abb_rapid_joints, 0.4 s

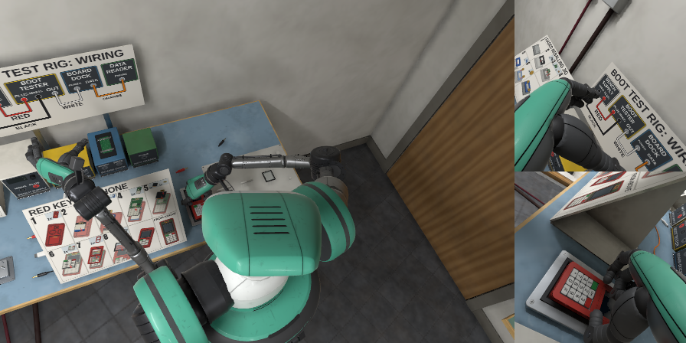R joints 50 47 -78 99 80 -42 -37, 401 -73 18, 0 0 -100, 21 98 0, 24, tips 16 20 106, 16 75 107, 6 44 74, -10 40 66, -22 39 59. L joints 27 -8 5 133 -11 -77 73, 541 239 460, 86 -44 -27, -47 -88 -4, 96, tips 15 12 123, 21 -106 124, 4 -106 125, -13 -107 122, -28 -104 102. Torso joints 340. Base. Camera -147 215 1326, 36 -36 -86, -56 -82 11
T_ROB_R: MoveAbsJ [49.6,46.9,-78.5,98.9,80.1,-42.4,-36.8], vmax, fine, tool0;
T_ROB_R: g_MoveTo 24.3;
T_ROB_R: Set_thumb [16.1,19.9,106.2];
T_ROB_R: Set_index [16.4,74.6,107.2];
T_ROB_R: Set_middle [6.1,43.9,73.8];
T_ROB_R: Set_ring [-9.8,39.9,65.6];
T_ROB_R: Set_little [-21.5,39.0,59.4];
T_ROB_L: MoveAbsJ [26.5,-8.4,5.4,133.2,-11.0,-76.5,73.3], vmax, fine, tool0;
T_ROB_L: g_MoveTo 96.0;
T_ROB_L: Set_thumb [15.1,12.0,123.1];
T_ROB_L: Set_index [21.1,-105.6,124.2];
T_ROB_L: Set_middle [4.0,-106.2,125.3];
T_ROB_L: Set_ring [-12.6,-106.9,121.5];
T_ROB_L: Set_little [-28.1,-104.4,102.2];
Set_torso [340.5];
Set_base [0.0,0.0,0.0];

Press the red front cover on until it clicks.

T_ROB_R: MoveAbsJ [48.7,45.9,-78.6,96.9,80.4,-41.5,-38.4], vmax, fine, tool0;
T_ROB_R: g_MoveTo 22.8;
T_ROB_R: Set_thumb [16.1,20.6,106.0];
T_ROB_R: Set_index [16.3,70.6,106.8];
T_ROB_R: Set_middle [6.1,43.9,72.8];
T_ROB_R: Set_ring [-9.9,40.4,64.7];
T_ROB_R: Set_little [-21.0,39.0,58.5];
T_ROB_L: MoveAbsJ [26.6,-8.4,5.4,132.9,-11.0,-76.4,73.3], vmax, fine, tool0;
